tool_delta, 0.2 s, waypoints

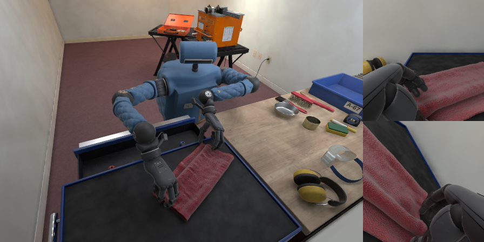R -42 575 300, -12 96 -26, 71 -10 -70, 43, tips 17 19 124, 26 79 125, 6 77 125, -13 40 65. L 134 572 538, -32 78 -54, -72 17 68, 54, tips 17 -11 123, 27 -82 125, 6 -82 124, -13 -40 67. Camera 715, 2 64 77, 100 -3 0

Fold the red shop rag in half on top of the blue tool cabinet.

R501514497495501499512t500493500i501504500m500506500r500500502 L502488501504499501501t500501500i500499500m500499500r500500500
